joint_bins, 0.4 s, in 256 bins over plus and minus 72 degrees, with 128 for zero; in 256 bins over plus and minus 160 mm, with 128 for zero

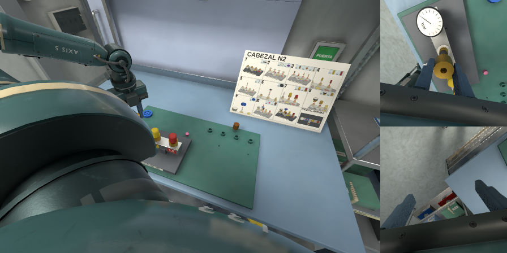R joints 117 56 -93 121 -68 98 -114, 358 -214 330, 0 0 -100, 0 100 0, 110. L joints 42 120 -66 122 -81 63 89, 230 505 170, -1 1 -100, 99 -11 -1, 33. Torso joints 489. Base. Head 47 46. Camera 84 59 558, 47 51 -72, 73 -68 0

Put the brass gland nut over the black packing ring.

128 128 128 128 128 128 128 255 126 125 125 127 124 124 130 50 128 128 128 128 128 128
